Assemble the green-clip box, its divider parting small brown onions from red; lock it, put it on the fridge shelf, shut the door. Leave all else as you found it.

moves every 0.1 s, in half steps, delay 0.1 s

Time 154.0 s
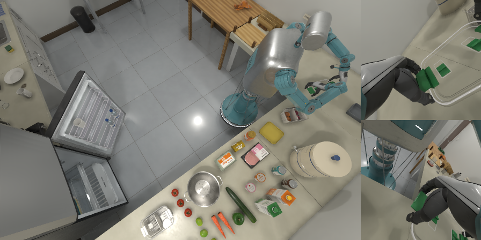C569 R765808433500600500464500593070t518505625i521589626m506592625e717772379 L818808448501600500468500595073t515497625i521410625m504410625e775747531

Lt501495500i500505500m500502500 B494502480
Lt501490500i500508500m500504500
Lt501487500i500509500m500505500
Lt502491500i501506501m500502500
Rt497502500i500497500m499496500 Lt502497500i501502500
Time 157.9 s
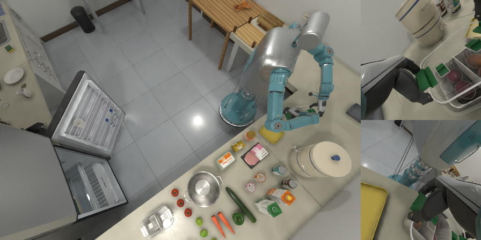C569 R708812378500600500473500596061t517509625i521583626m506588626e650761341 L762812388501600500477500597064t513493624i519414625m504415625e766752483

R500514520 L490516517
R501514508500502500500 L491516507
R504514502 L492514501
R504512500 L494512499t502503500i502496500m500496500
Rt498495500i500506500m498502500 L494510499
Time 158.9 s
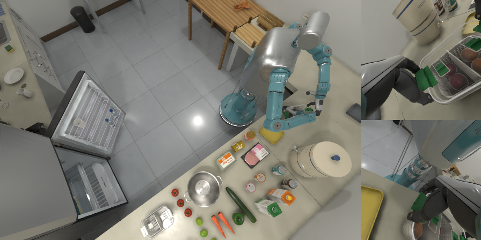C569 R707816383499600500473500596066t518508625i521589626m505589625e650764342 L761816392500600499478501597068t514495624i519412625m504411625e767755487

R504502504 L492504503
hold
hold
hold
R502498500 L494500499
R502494500 L494498499
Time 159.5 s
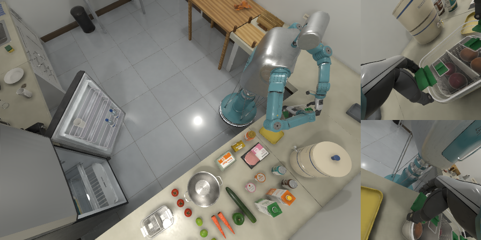C569 R707816383499600500474500596067t518507625i521589626m505589626e650764342 L761816393500600499477501597070t514495624i519410625m504410625e767755487

R502494502 L494498501
hold
R504502502 L494500501
L494502499
R502504500 L492504499
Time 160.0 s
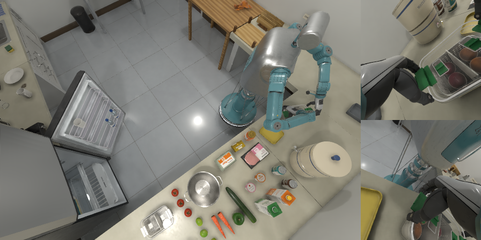C569 R707816384499600500474500597068t518507625i521589626m505590626e650764342 L761816393500600500478500597071t514495624i520410625m504410625e768755488

R502504500 L492506499
hold
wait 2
R502502498 L494504497
R502504498 L494506497
R502504500 L494506499
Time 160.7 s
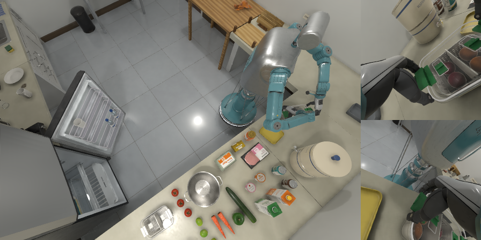C569 R707817384499600500474500597068t518507625i521589626m505590626e650764342 L761817393500600500478500597071t514495624i520409625m504410625e767755488

hold
hold
R496500498 L500504500
R490498497 L506502501
R488486497 L508488501
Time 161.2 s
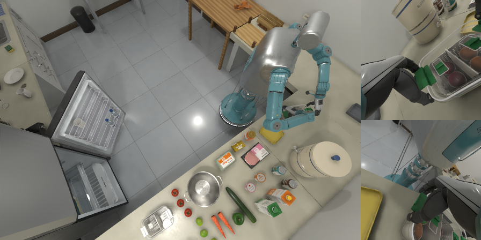C569 R706817384500600500474500597069t517506625i521589626m504590626e649764342 L761817393500600499478501597071t515496624i520409625m504410625e767756488

R490472499t499498500i500501500 L508472501t500501500i501500500e508476501
R494464499 L506464501
R496468500i500501500 L504468500
R498480500 L502480500
hold
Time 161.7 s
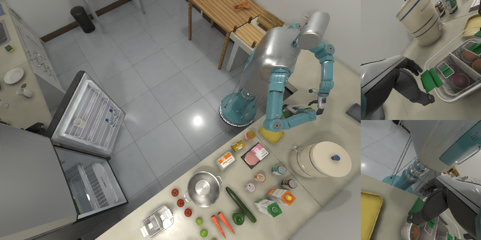C569 R704810384500600500474500597071t515504625i521590626m504590626e647760341 L762810393500600499478501598072t515496624i522410625m504410625e769751488

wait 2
Rt500503500i500496500m500495500 Lt500495500i500507500m500505500
hold
Ri500496500m500495500 Lt500495500m500505500
Rt500503500i500496500m500495500 Lt500495500i500506500m500505500
Ri500496500m500495500 Lt500496500i500506500m500505500
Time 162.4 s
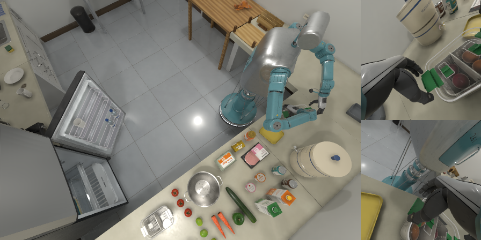C569 R704810383500600500474500597065t515506625i521586626m504585626e647760341 L763810393500600500478500598062t515492624i522416625m504414625e769751488

Rt500503500i500496500m500495500 Lt500496500i500506500m500505500
Rt500503500i500495500m500494500 Lt500496500i500505500m500505500
Rt500503500i500495500m500494500 Lt500496500i500505500m500505500
Rt500503500i500495500m500494500 Lt500496500i500504500m500505500
Rt500504500i500495500m500494500 Lt500496500i500504500m500505500
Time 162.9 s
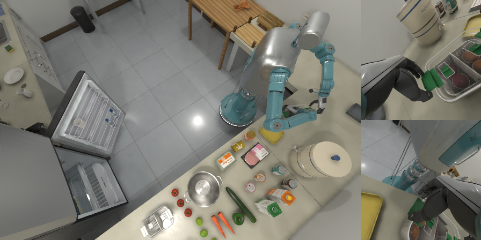C569 R704810383500600500474500597054t515510625i521579626m504577626e647760341 L763810393500600500478500598049t515486624i521424625m504422625e769751488

Ri500494500m500494500 Lt500496500i500504500m500505500
Rt500504500i500494500m500494500 Lt500496500i500504500m500505500
Rt500505500i500494500m500494500 Lt500496500i500504500m500505500
Rt500505500i500494500m500494500 Lt500496500i500504500m500505500
Rt500505500i500494500m500494500 Lt500496500i500504500m500505500
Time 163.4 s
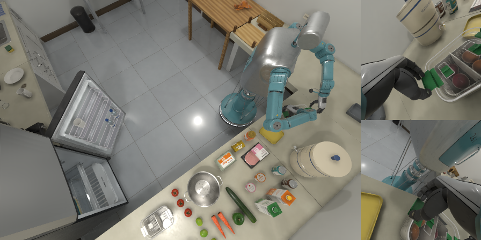C569 R704810383500600500474500597040t516515625i521571626m504568626e647760341 L762810393500600500478500598036t515481624i521430625m504429625e769751488

Rt500506500i500494500m500494500 Lt500495500i500504500m500505500
Rt500506500i500494500m500494500 Lt500495500i500504500m500505500
Rt500506500i500494500m500494500 Lt500495500i500504500m500505500
Rt499507500i500494500m500494500 Lt500495500i500504500m500505500
Rt499507500i500494500m500494500 Lt500495500i500504500m500505500
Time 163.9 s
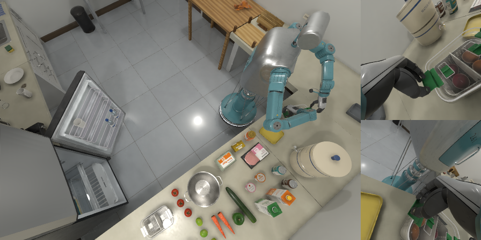C569 R704810383500600500474500597023t516523625i521562626m504559626e647760341 L762810393500600500478500598023t515474624i521436625m504437625e769751488

Rt500507499i500494499m500494499 Lt500495500i500504500m500505500
Rt500507499i500493499m500495499 Lt500495500i500504500m500505500
Rt500506500i500494500 Lt500495500i500504500m500505500
Lt499495500i500504500m500505500
Rt500504500i500497500 Lt499495500i500505500m500505500
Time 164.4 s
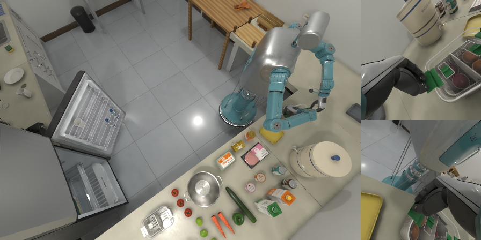C569 R704810383500600500474500597004t515533624i521553625m504551625e647760341 L762810393500600500478500598009t516467625i521442625m504444626e769751488

Rt500506500 Lt500495500i500505500
Rt500506500 Lt500495500i500505500
Rt500506500 Lt500495500
R502500498501502494500t500503499i500498499m500499500 L498498500500502504500t500497499m500501499
R504498496501504486500t501511496i499493497m500496499 L496498500499504512500t501489496i499507497m500504498
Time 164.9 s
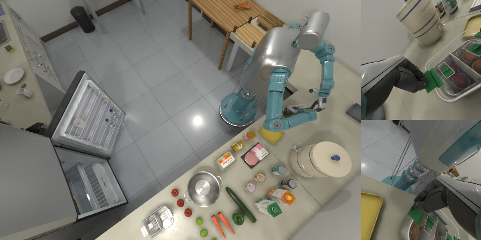C569 R704810383500600500474500597000t515539625i521551626m504551625e647760341 L762810393500600500478500598000t515460625i522448626m504449626e769751488

R505498494504508480500t501512495i499491496m500496498 L494498499496506520500t502481492i498513494m500507497
R507498495507510475500t501504499i500497499m500499500 L492496499495506528500t502480492i498514494m500507497
R509498493507512471500 L492498499495506532500t502488496i499508497m500503499
R509500491507510469500t501502499i500498499 L490500497495506532500t501498499i501503499m500499500
R507506493505508474500 L492506499495506524500t501500499i501502499
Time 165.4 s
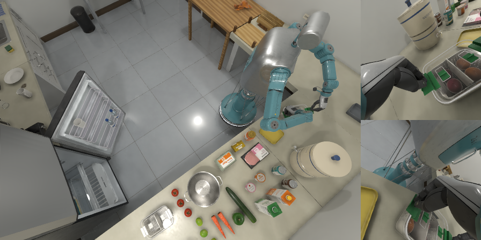C569 R707809382519598503481501598000t515541624i521551625m504549625e639753339 L760809393480598497483500599000t514457624i520449625m504452625e769753490

R504516496501504486500 L494516499497504512500
R502522500 L498520500
R502520500 L500520500
R502518498t501507498i499495499m500499500 L500520500t501493498i500504499m500501500
Rt502517494i498489496m501497499 L498520500502500500500t502484494i499510496m500504498
